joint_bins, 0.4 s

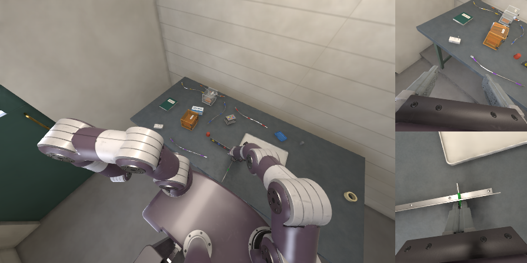R joints -36 49 66 41 112 -14 102, 462 41 31, 38 0 -92, -2 -100 -1, 4. L joints 120 20 52 112 95 51 -7, 93 481 216, 66 40 -64, 51 -86 -2, 94. Torso joints 920. Base. Camera -2 44 907, 45 32 -83, 58 -81 0

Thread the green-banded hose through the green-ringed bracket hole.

128 128 128 128 128 128 128 121 128 128 128 128 128 128 128 255 128 128 128 128
